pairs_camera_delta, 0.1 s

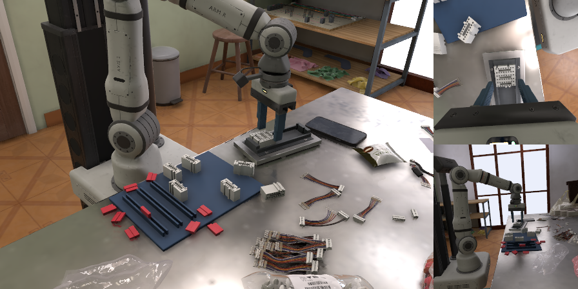R 127 -35 950, -1 85 53, -50 -46 73, 54. Camera 1271, 1 -85 -52

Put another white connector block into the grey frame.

position x=+0 y=-6 z=-13 rotation rx=+1.1 ry=-2.6 rz=-1.5
